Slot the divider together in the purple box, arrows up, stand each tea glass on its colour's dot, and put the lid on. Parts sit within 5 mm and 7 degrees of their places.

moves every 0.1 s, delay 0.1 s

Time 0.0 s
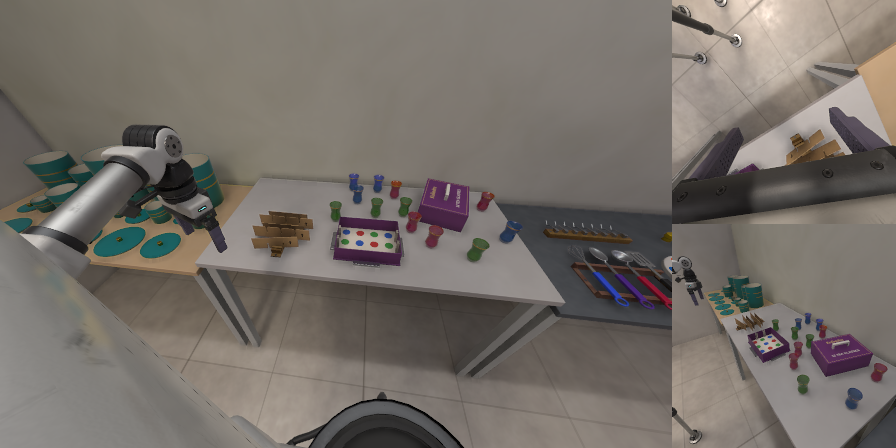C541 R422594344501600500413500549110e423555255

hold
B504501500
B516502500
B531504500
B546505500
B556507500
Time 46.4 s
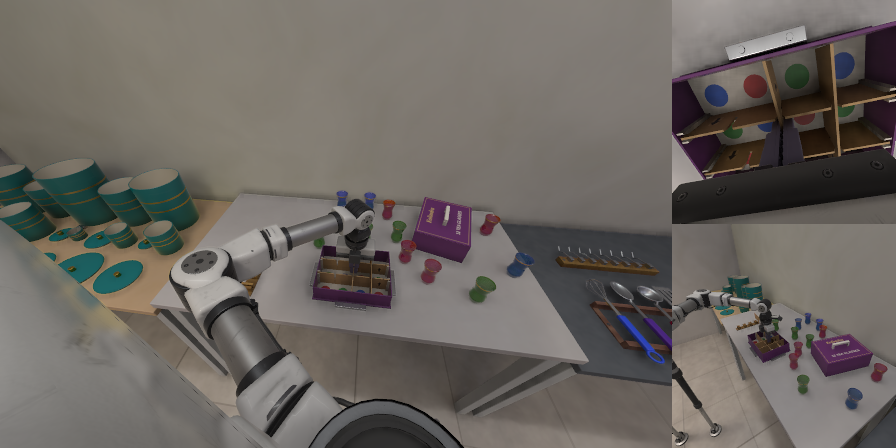C541 R515647362500600500599500487007e445579305

hold
hold
R500495500
R500487500
R496476502500498500500
R490466504500495500508
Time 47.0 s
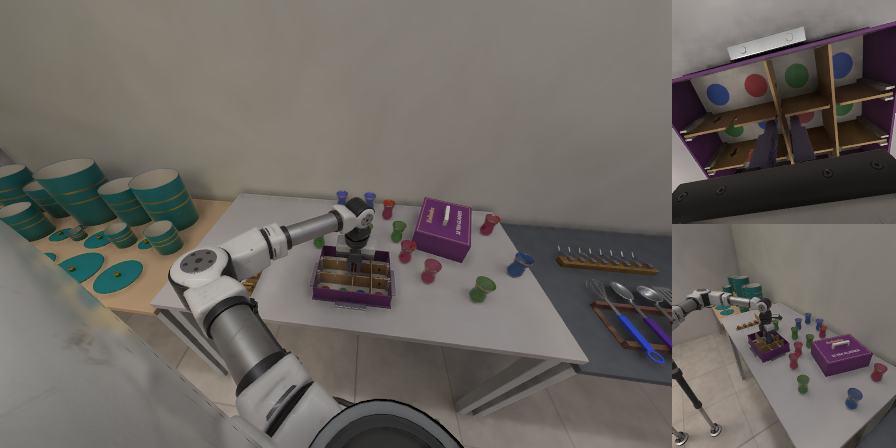C541 R515644362500600500599500487018e445578305

R480470507500489500500
R470483511500484500500
R463496513500480500500
R461500514500479500500
R461500514500479500500
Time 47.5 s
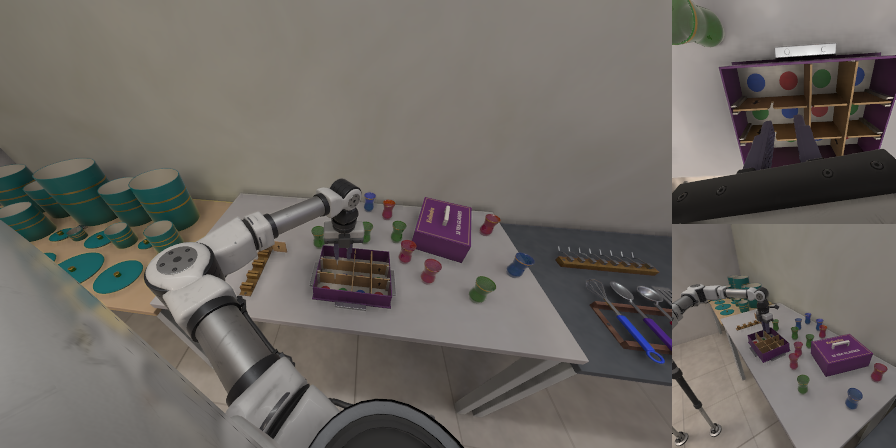C541 R504634366500600500600500507026e441572301

R461499514500479500500
R461499514500479500500
R461499515500479500500
R461499515500479500500e496503495
R461499514500479501500
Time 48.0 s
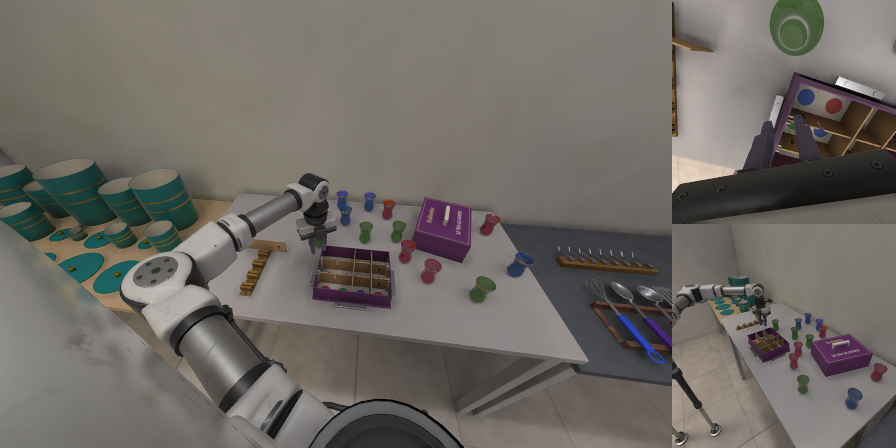C541 R485633373501600500590500543026e437572296

R461500514500480501500
R462499514501480501500
R462499514501479500500
R461499514501479500500
R461499515500479500500
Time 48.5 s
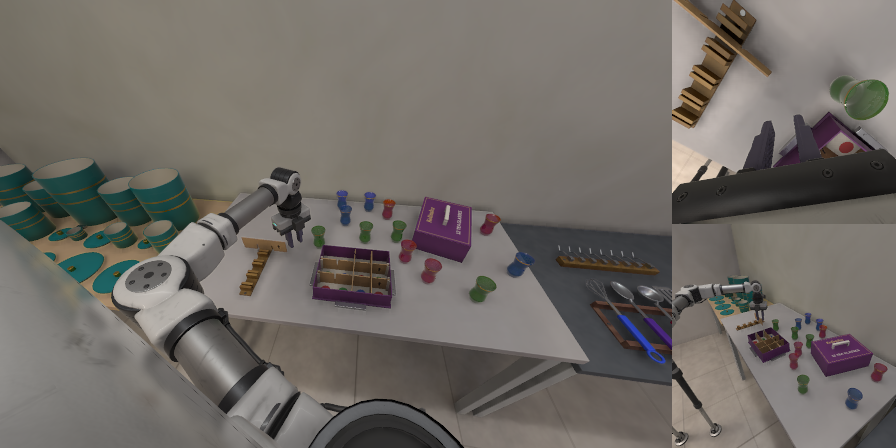C541 R465633380500600500569500572026e436572294

R462499515500480500500
R462499515500480500500
R461499514500479501500
R462499513500479501500
R465499513501481501500
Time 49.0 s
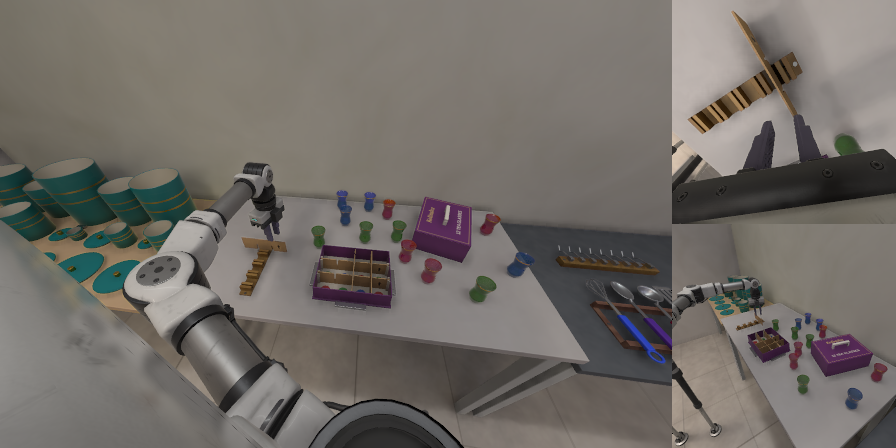C541 R445632387501600499539500592026e438572297

R470499511501485500500
R479499508501489500500
R488500504500493500500
R496500502
hold
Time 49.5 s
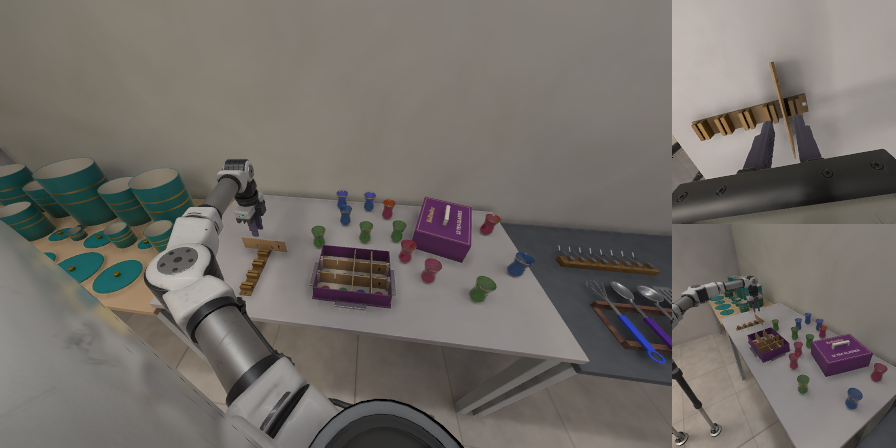C541 R432632391501600500515500599026e442573302

hold
R500501500
R501507499
R502514499500501500500
R502520498
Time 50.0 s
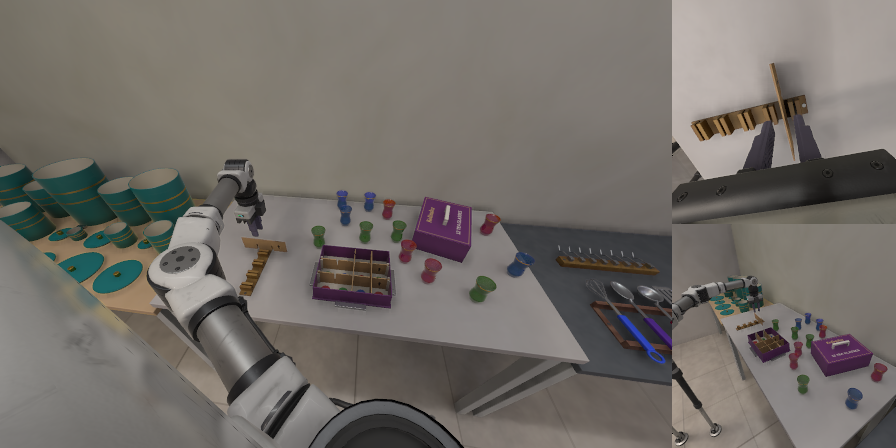C541 R432633392501600500515500599026e442573302

R502521499
R501520499
R500517500
R500514500
R500512500
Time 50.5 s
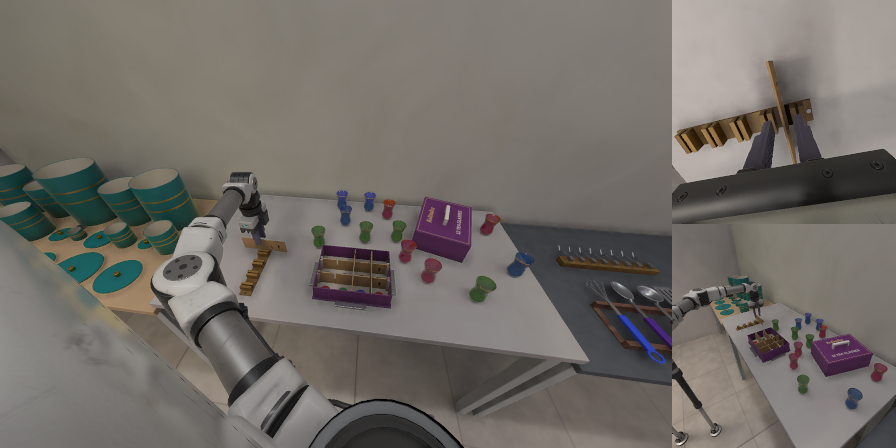C541 R433643391501600500516500599026e442578301

R501508500
hold
hold
R500499500501500500474
hold
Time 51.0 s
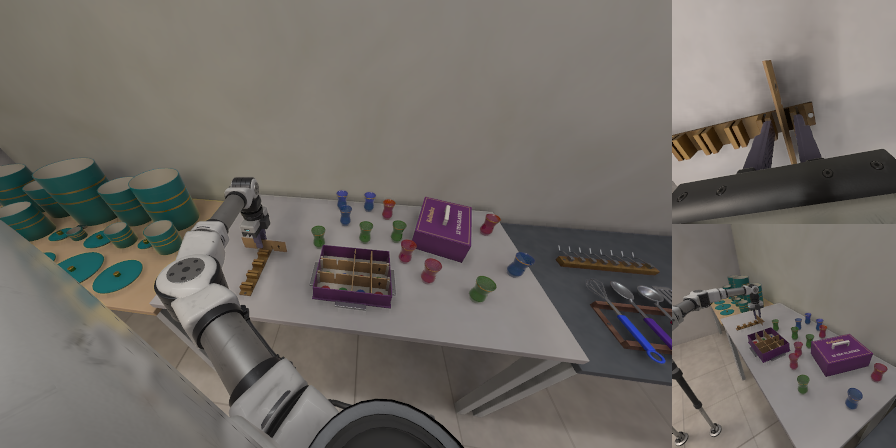C541 R433646391501600500516500599026e442580301

R499500500
hold
hold
hold
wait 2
R500490500
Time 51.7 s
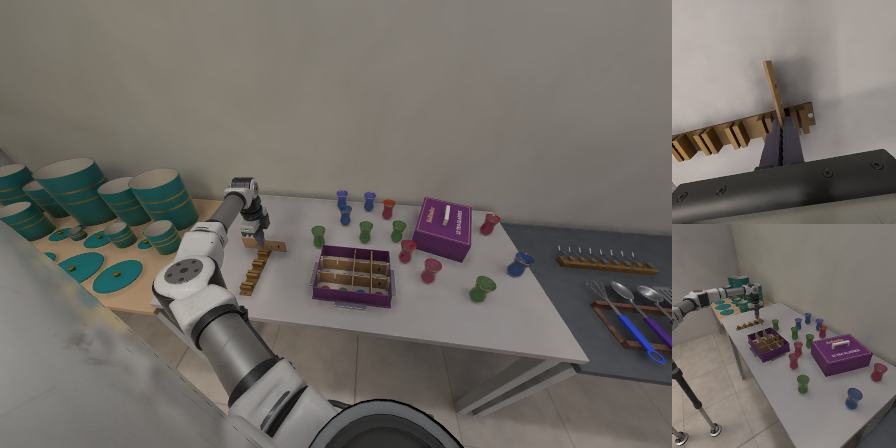C541 R433646391501600501516499599002e441579301

R500478500
R501464500
R503459498499502500500
R511462495499508501500
R522472491499514500500
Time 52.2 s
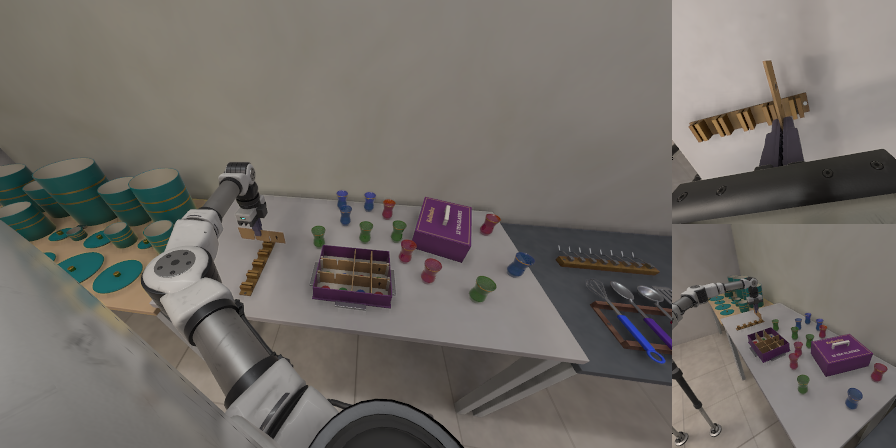C541 R434632391500600500517500598002e441573301

R529483488500518500500
R531489487500520500500
R531493487500520500500
R532495487499520499500e495500494
R532497487499521499500e495503493
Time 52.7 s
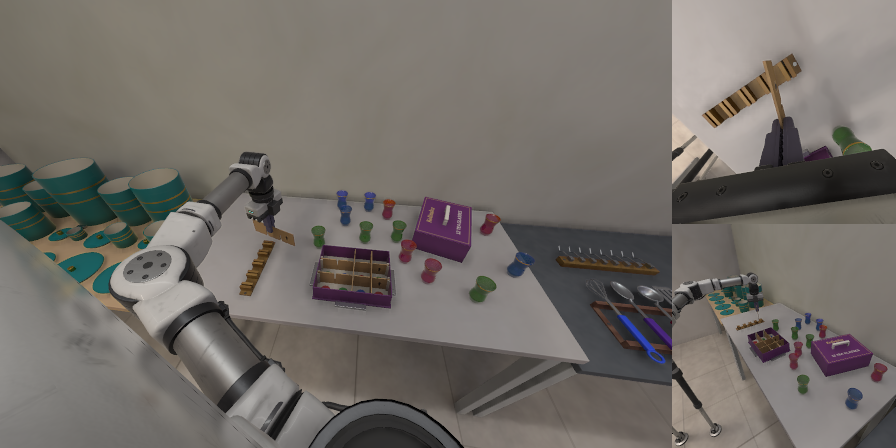C541 R448624385500600501548500588002e437568295

R532498487499521500500
R531499487500520500500
R531500487500520500500
R531501487500521499500
R532500487499521500500
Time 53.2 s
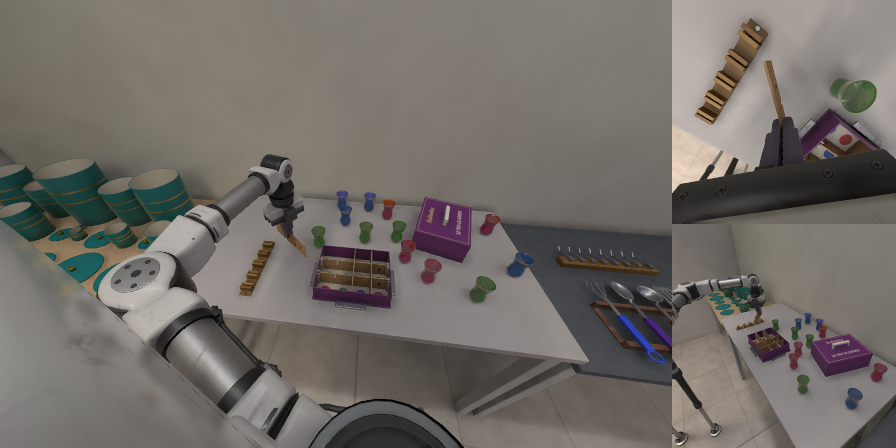C541 R464623378500600501576500565002e436568293

R531500487499520500500
R532500488500520500500
R531500488500520499500
R532500487500521499500
R531500487499521500500
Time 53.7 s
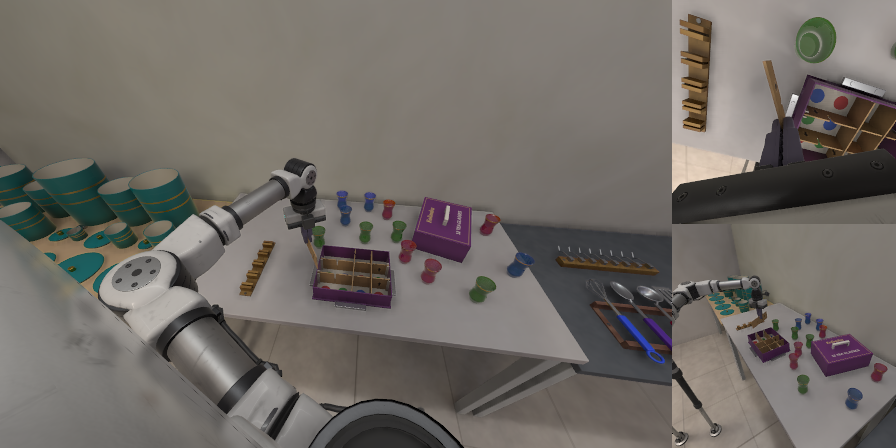C541 R480623372500600500594500534002e436568293

R532501487499520500500
R531500487500520500500
R531501487500520499500
R529507488500519500500
R525514490499516500500
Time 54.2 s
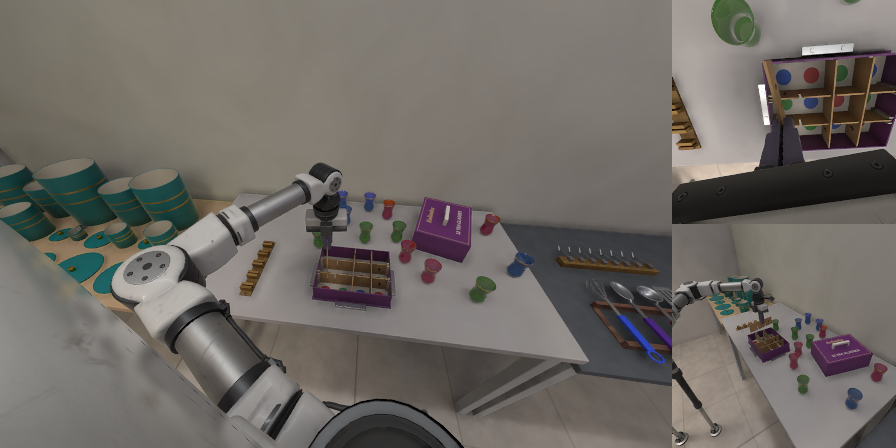C541 R496624366500600500600500499002e438568296

R516519494500510500500
R506518498500504499500
R501512499
R500505500500500500500
R500501500
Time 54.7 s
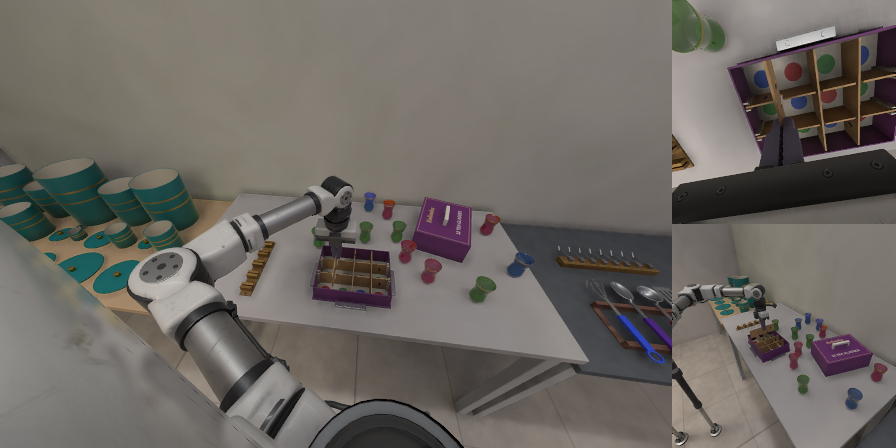C541 R501631363501600500599499487002e439572298

hold
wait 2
R500502500
R500504500
R500505500
R500505500
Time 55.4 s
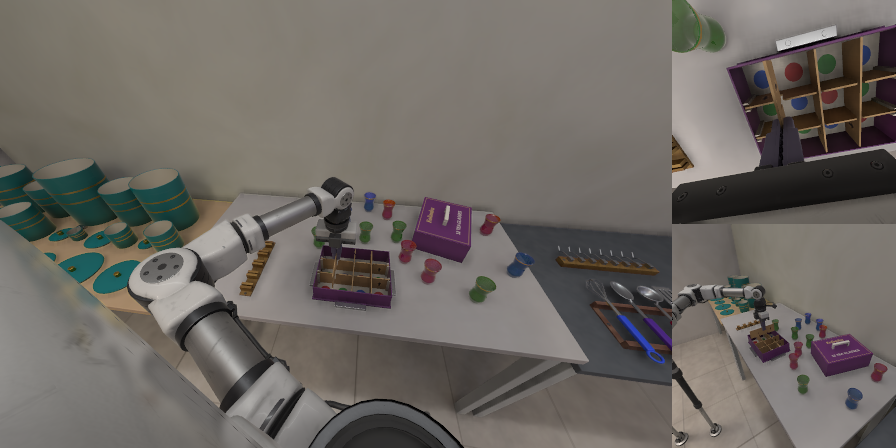C541 R501632364500600500599500487002e439572298

R500506500
R500506500
R500506500
R500504500
hold
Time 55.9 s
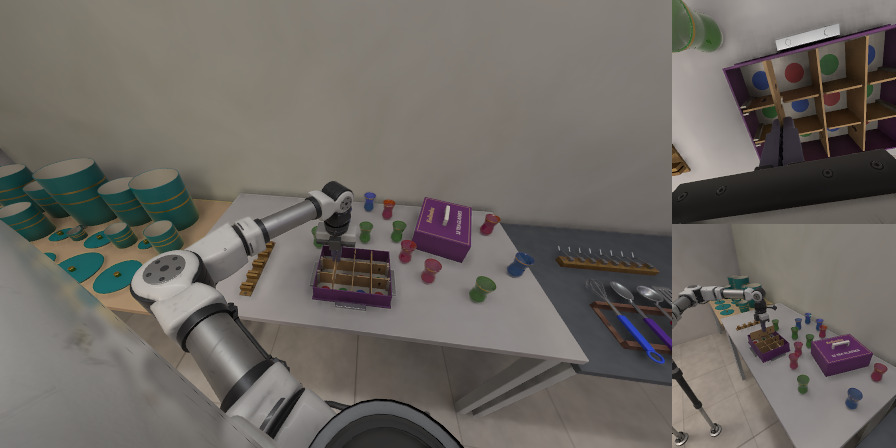C541 R501635364500600500599500487002e439573298

hold
hold
R500508500
R500515500
R500521500
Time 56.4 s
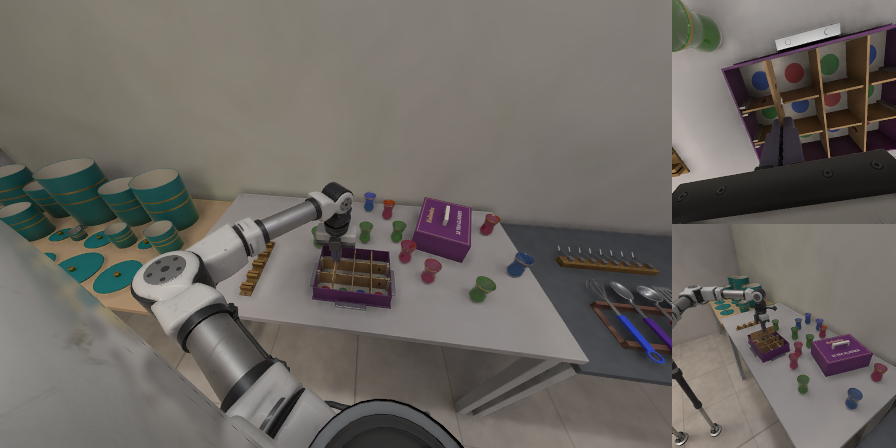C541 R501636364500600500599500487002e439574298

R500521500
R500519500
R500516500e501511501
R500513500
R500511500
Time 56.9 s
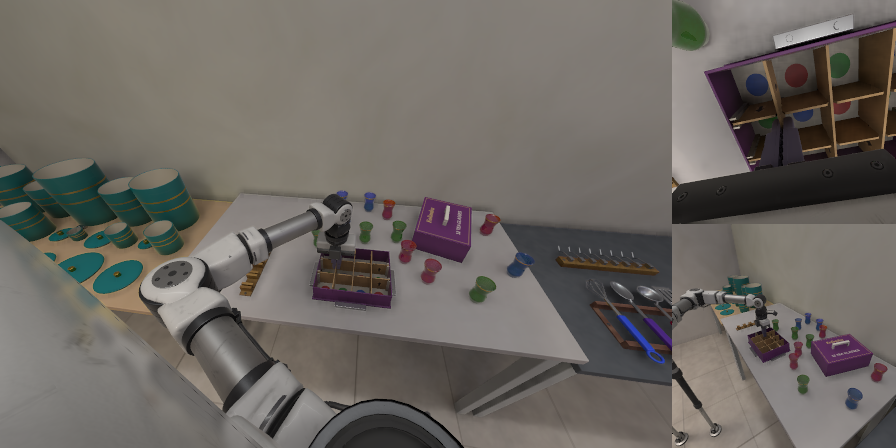C541 R501644364500600500599500487002e439578298

hold
hold
R500506500
hold
hold
hold
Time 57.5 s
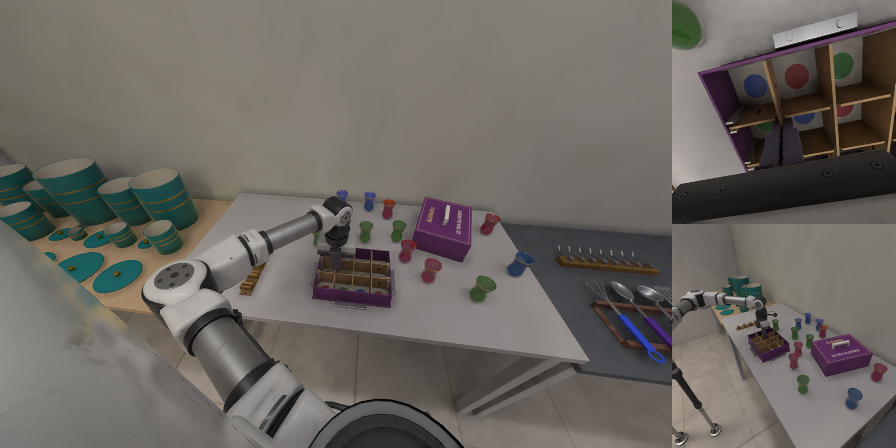C540 R501645364500600500599500487002e439579299

hold
R500501501
hold
hold
R500501500
R500500500
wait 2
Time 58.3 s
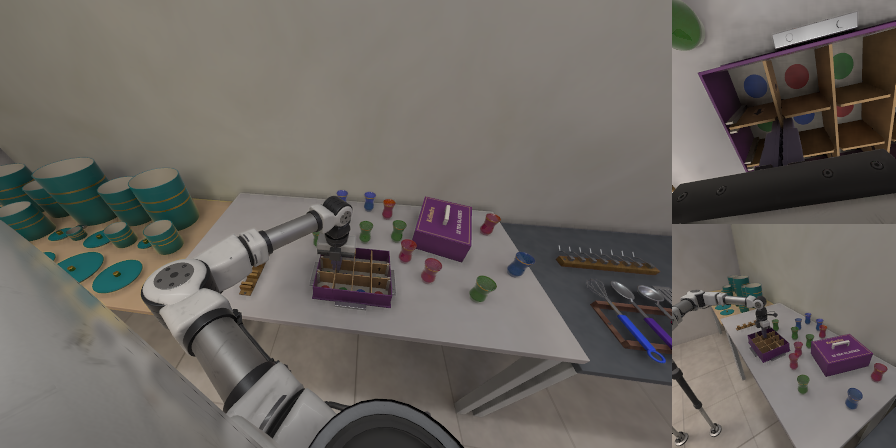C541 R501645364500600500599500487002e439579298

hold
R500500500500500500516
hold
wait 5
R500495500
R500488500500501500500
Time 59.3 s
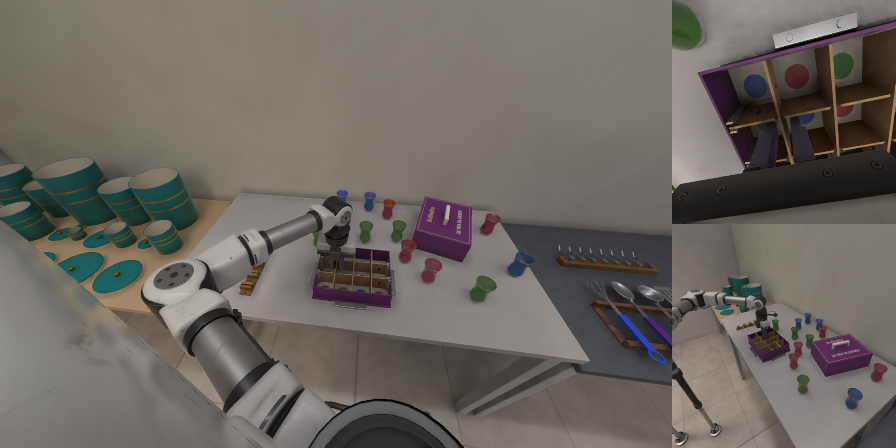C541 R501645364500600500599500487018e439579298

R502476503500502500500
R506466508500505500540
R513468519500510500540
R520481529500516500540
R525491535500519500540
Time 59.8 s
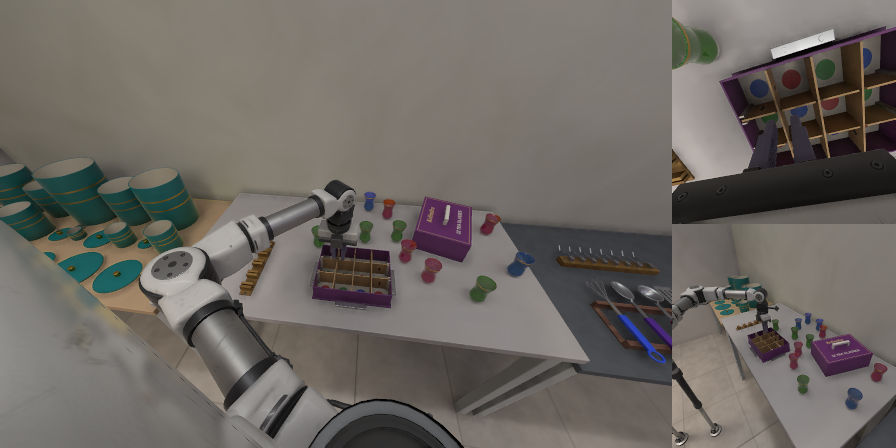C541 R504633367500600500598500480018e442573301

R526495537500520500540
R526494537500520500540
R526494537501520500531
R526494538501520500500
R526495538501520500500
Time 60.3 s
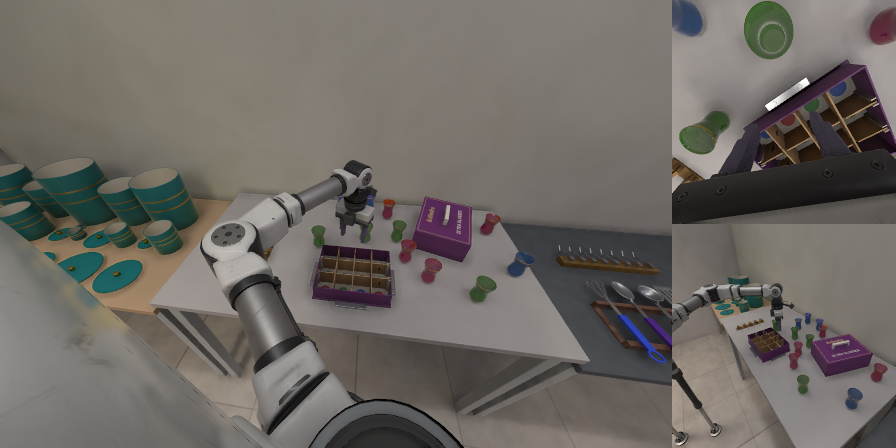C541 R516630385500600499585499448070e459572316

R525495536501520500500
R523495534501518500500
R518496527501514500500
R513497519501510500500
R507499510501506500500
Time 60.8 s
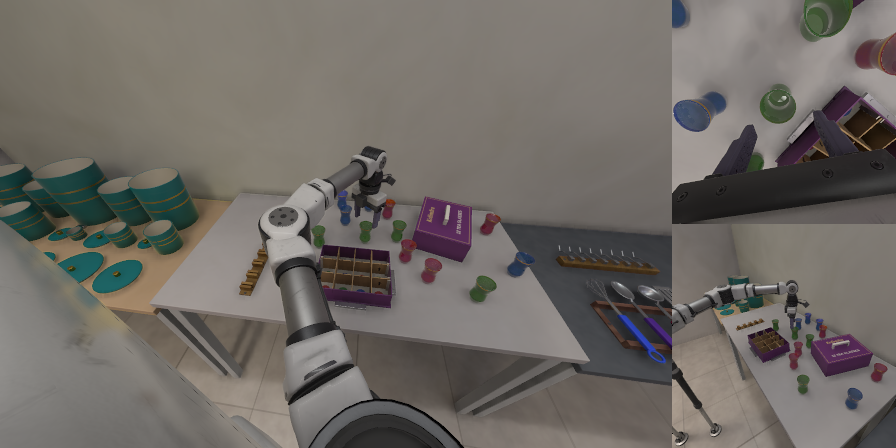C541 R528627402501600500565499424072e479571326

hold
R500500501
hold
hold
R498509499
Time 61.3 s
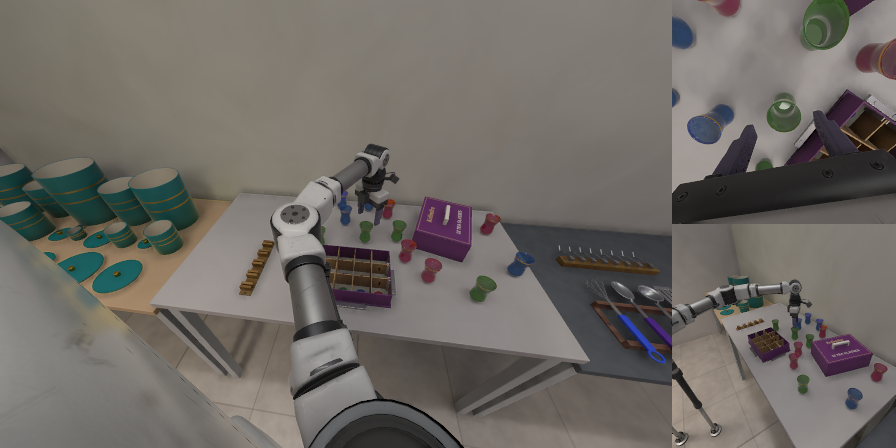C541 R530627404501600500561500421072e482571327

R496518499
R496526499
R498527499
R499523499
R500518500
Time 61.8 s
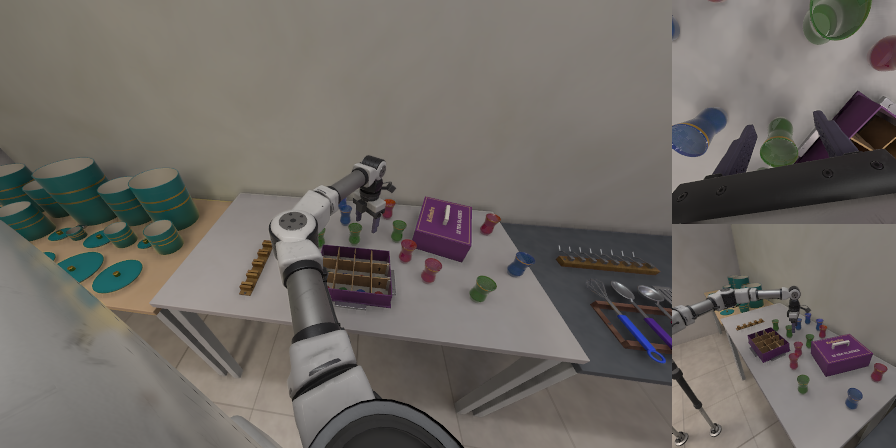C541 R529637404501600500561500421072e481575327

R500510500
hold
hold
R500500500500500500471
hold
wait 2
